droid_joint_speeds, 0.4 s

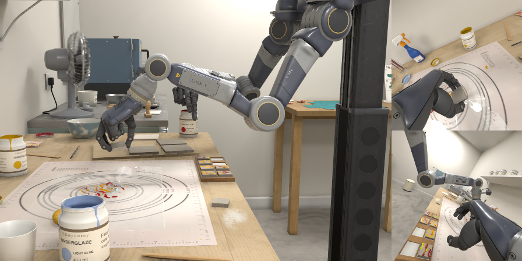R joints 48 42 -74 89 103 -66 -58, 430 -3 1020, -10 54 -83, 15 84 52, 49, tips 15 15 124, 24 79 125, 7 79 125, -10 40 66, -21 39 60. L joints 16 41 -14 71 13 -76 15, 639 239 966, -2 -21 -98, -97 -22 7, 33, tips 15 -23 124, 24 -72 125, 7 -72 125, -10 -42 57, -22 -41 51. Torso joints 671. Base. Camera 486 1407 1206, -5 -98 -17, -100 5 0

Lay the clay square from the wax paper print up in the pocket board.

[0.09, -0.31, 0.26, -0.24, 0.46, -0.12, -0.30, 0.49, 0.000, 0.000, 0.000, 0.000, 0.000, 0.000, 0.000, 0.000, 0.000, 0.000, 0.000, 0.000, 0.000, 0.000, 0.000, 0.02, -0.13, 0.16, 0.33, 0.47, -0.34, 0.30, 0.80, 0.000, 0.000, 0.000, 0.000, 0.000, 0.000, 0.000, 0.000, 0.000, -0.002, -0.004, -0.003, 0.000, 0.000, 0.000, 0.001, 0.000, 0.000, 0.000]
